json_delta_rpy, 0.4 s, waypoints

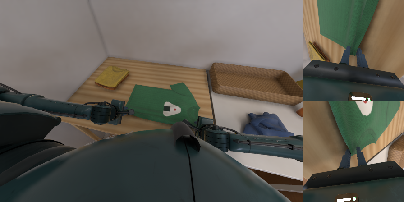R 364 -153 786, 59 -1 -81, 81 1 59, 20. L 357 238 789, 59 0 -81, -81 -1 -59, 20. Base. Head 14 53. Camera 102 18 1275, 59 15 -79, 25 -97 0

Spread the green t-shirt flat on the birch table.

{"right": {"position": {"x": -3.1, "y": 0.3, "z": 1.6}, "rotation": {"roll": 0.1, "pitch": 0.5, "yaw": 0.0}, "grip": 0.21}, "left": {"position": {"x": -3.0, "y": 0.2, "z": 2.7}, "rotation": {"roll": -0.1, "pitch": 0.4, "yaw": 0.0}, "grip": 0.22}}
